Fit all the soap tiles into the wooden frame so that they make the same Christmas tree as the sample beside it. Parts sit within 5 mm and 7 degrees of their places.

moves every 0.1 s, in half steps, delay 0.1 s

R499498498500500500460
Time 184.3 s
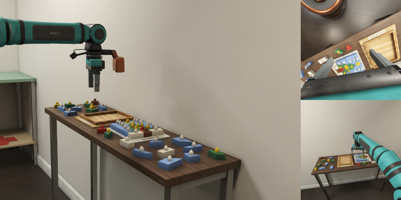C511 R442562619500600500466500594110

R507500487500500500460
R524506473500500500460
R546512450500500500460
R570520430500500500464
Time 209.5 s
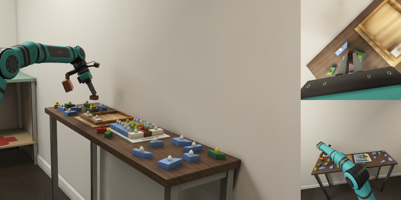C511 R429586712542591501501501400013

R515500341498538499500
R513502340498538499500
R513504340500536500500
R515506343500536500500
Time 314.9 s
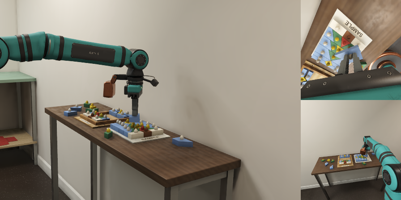C511 R484586611500600500494500400014

R437504659500458500500
R437504659502458501500
R437506659502458501500
R439506660502458501500
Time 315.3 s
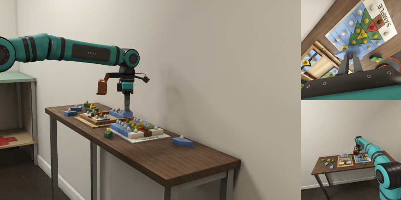C511 R475587636500600500516500401014

R441506654502460501500
R443506646502462501500
R451506622502468501500
R462504596500474500500
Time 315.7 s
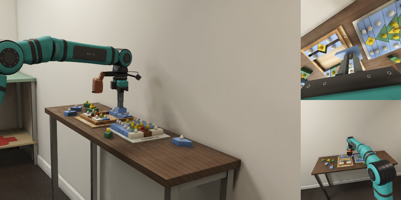C511 R466589659500600500536500407014

R476500560
hold
hold
hold
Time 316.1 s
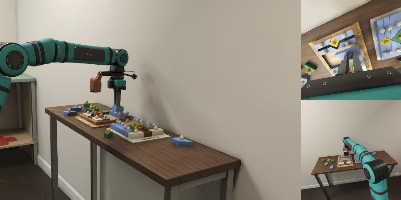C511 R463589667500600500543500410014

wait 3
R499496496
hold
R500496494
hold
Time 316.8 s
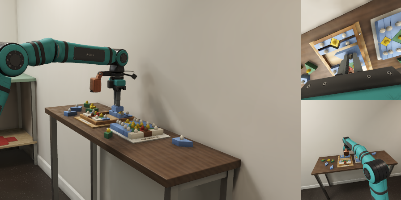C511 R463589667500600500543500410014

hold
hold
hold
R498516499
R498534499
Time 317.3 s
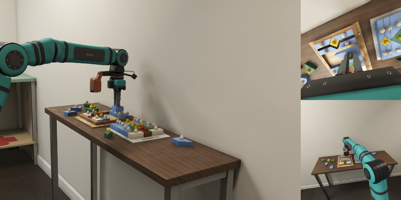C511 R463590667500600500543500410014

R498548499
R499548498
R501544498
R502536499502500499500
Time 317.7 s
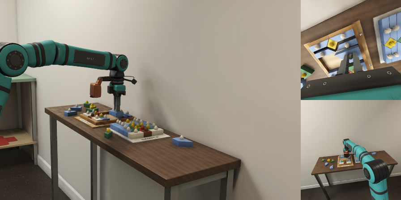C511 R463597667500600500543500410014

R508526500
R514514504
R515504504
R514500504
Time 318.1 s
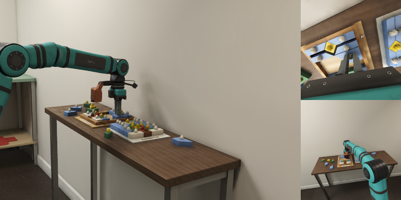C511 R465601667501600501543500410014

hold
R504498499
hold
hold
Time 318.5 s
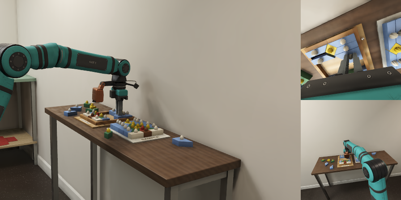C511 R465601668500600501543501410014

R502498499500500500510
R502498499500500500507
hold
R499496498
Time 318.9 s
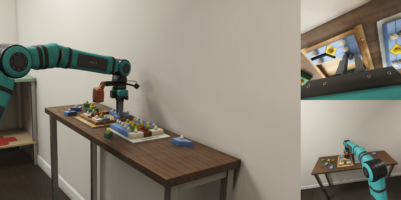C511 R466602668500600501543501410021

R497486497
R497468497
R504458486
R518456472500506500500
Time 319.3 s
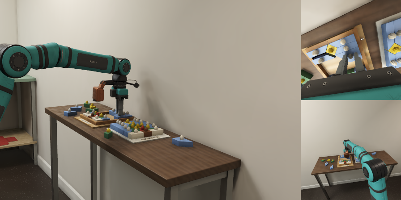C511 R466598668500600500543500410021

R537464446500512500507
R559474418500518500500
R577482396500522500500
R588484380500526500500
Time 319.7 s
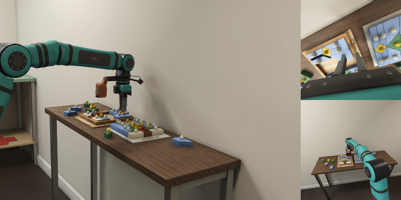C511 R474594658500600501536501407028

R594486372500528500500
R597486368499530498500
R597488366499530498500
R599490369499530498500
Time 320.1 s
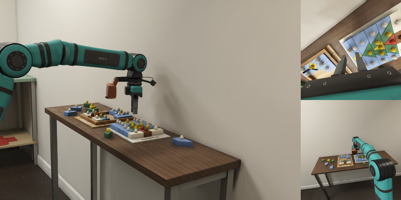C511 R489592638500600500521500402028

R597494368500530500500
R599496369500530500500
R597500366500530500500
R599500367498530499500
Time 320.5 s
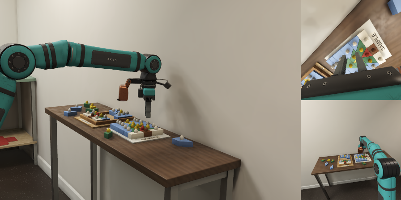C511 R504592618500600501505501400028

R597504368498530499500
R599506369498530499500
R596508372498530499500
R593508374500528500500
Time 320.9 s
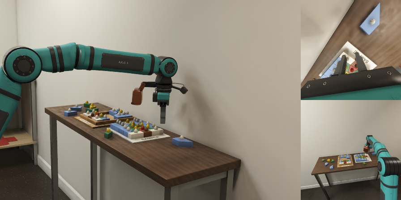C511 R520593598500600500489500401028

R582510387500526500500
R568506406501522498500
R547504434
R527500462499508498500
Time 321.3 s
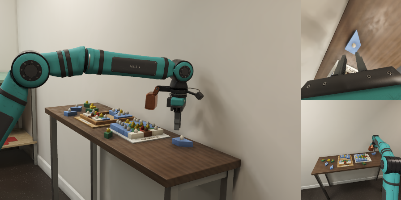C511 R531595584500600501477500403028

hold
hold
hold
hold
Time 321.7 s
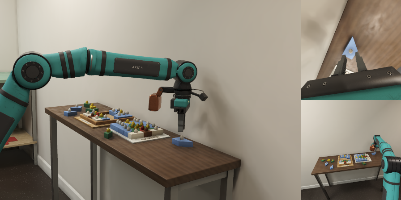C511 R534595581500600500475500403028

R498498499
hold
hold
R498498501
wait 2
R498520501
R498542501499502502500
R498550501
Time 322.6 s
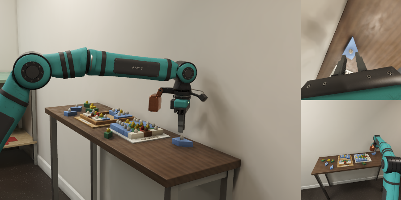C511 R533597581500600500475500403028

R498542501
R498526499
R496514499
R498506499
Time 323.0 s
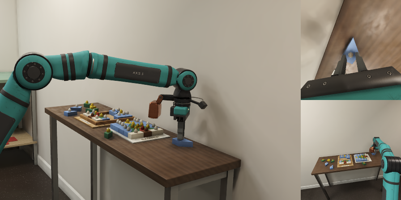C511 R533603581499600500474499403028

R498500499500500500479
hold
hold
hold
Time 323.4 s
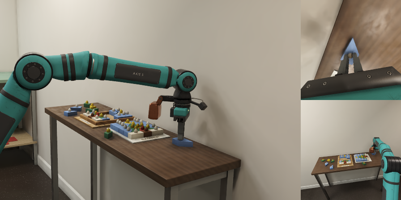C511 R533604581499600500474499403014

R498494499
R498480499
R495460503
R485438517
R469424537
R445424566501498498500
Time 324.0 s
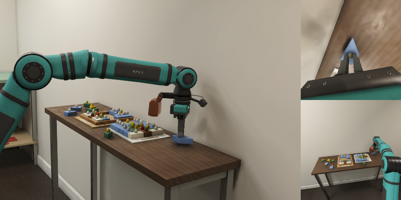C511 R533598582499600500474499403014

R426432590
R411452609
R404470619
R401480623
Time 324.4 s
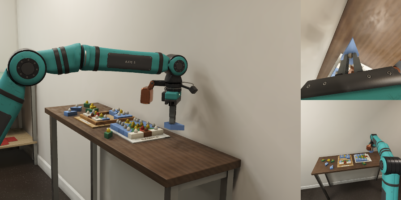C511 R522589596500600499475500403014

R399486624
R399490624
R398490626
R396494626501498502500
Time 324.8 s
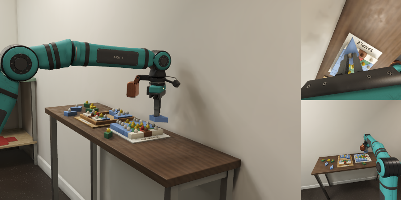C511 R506587615501600499475500403014

R396494626
R396496626
R396496626
R398500626
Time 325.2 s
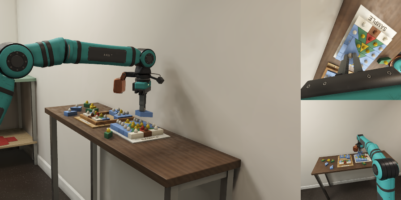C511 R490586635500600499475499403014

R399500624
R399502624
R397504624502498501500
R397504624
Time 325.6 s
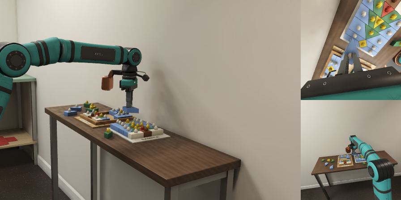C511 R475587654500600499476499403014

R399506624
R402506621
R407506616
R421506597
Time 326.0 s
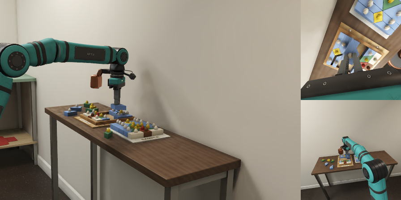C511 R459588674500600500476500403014

R436504576
R459500547
hold
hold
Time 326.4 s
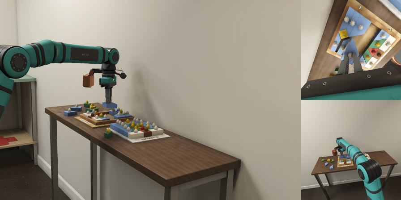C511 R450589686500600500476500403014

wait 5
R499496496
hold
hold
R499514496
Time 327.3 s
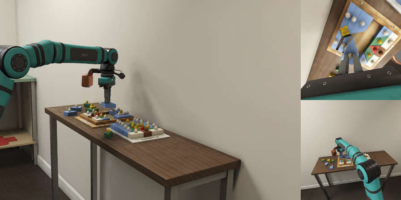C511 R449590686499600500476500403014

R499534496
R499548498
R499550498
R501544498501500498500
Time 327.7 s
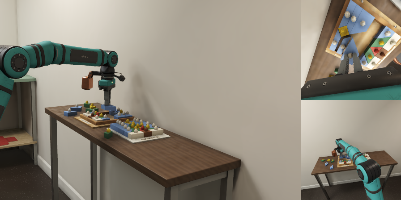C511 R449595686499600500476500403014

R500536500
R505524503
R510514509
R511504511
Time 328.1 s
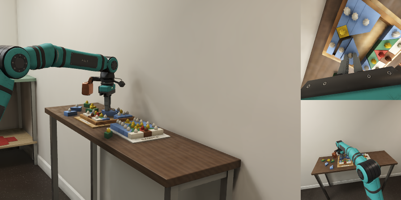C511 R449601687500600500476500403014

R510500509
R507496506
hold
hold
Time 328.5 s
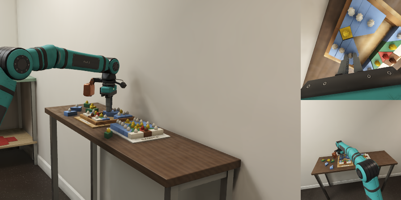C511 R451602688500600500476500403014

hold
R501498498500500500510
R501498498500500500507
hold
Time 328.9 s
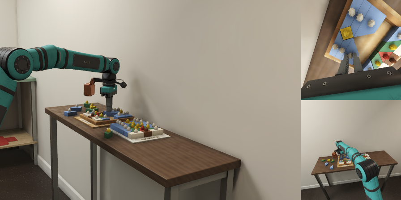C511 R451601688500600500476500403023

hold
R499492498
R499478498
R497460497501502498500
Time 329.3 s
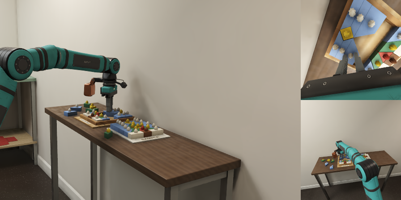C511 R451601688500600500476499403021

R486456507501516498500
R472460519500534500507
R453472537500558500500
R438480554500580500500
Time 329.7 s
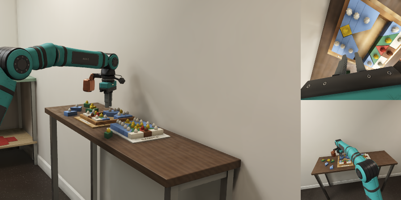C511 R448595691500600500463500407028

R423488564502596501500
R417492571502606501500
R415498571502608501500
R418500569500606500500
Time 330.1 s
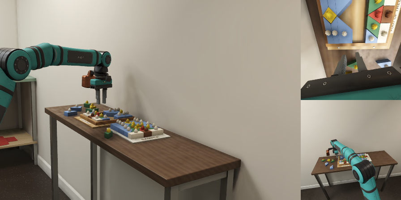C511 R436594701500600500421500439028

R428502560501590498500
R444502547501572498500
R466502528502546499500
R482500514
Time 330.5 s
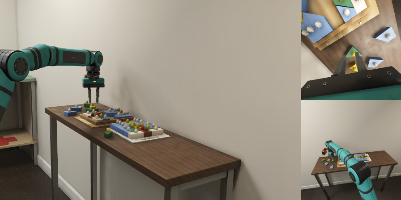C511 R427595710501600499402500478028

R491498504502510501500
R496496499
hold
hold
R499518498
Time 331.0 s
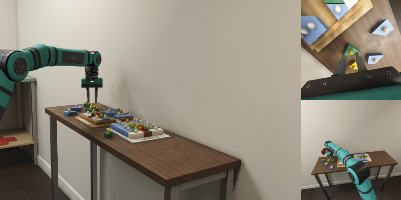C511 R426595711500600500402500482028

R499538498
R499548498
R501540498
R499526498
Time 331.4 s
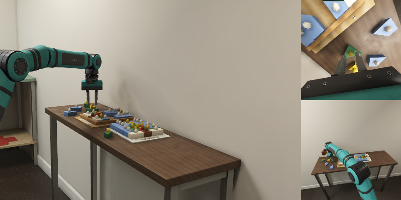C511 R426601711500600500402500482028

hold
R499504498
R499500498500500500479
hold
